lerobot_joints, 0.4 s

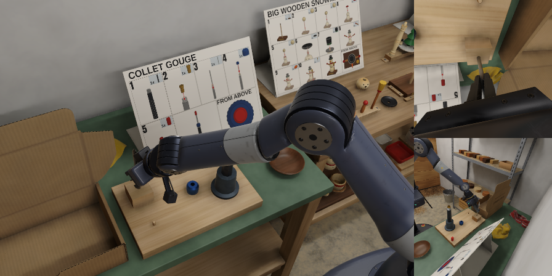R joints -45 56 69 -32 21 44, 567 450 134, 55 28 -78, -46 89 0, 9. Torso joints 540. Camera -105 562 959, 63 -29 -72, -37 -93 4
{"j1.pos": -45.2, "j2.pos": 55.7, "j3.pos": 68.9, "j4.pos": -32.0, "j5.pos": 21.4, "j6.pos": 44.5, "grip.pos": 8, "t1.pos": 540.1}

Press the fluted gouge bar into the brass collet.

{"j1.pos": -44.7, "j2.pos": 48.1, "j3.pos": 69.4, "j4.pos": -24.2, "j5.pos": 27.3, "j6.pos": 35.8, "grip.pos": 0, "t1.pos": 540.2}
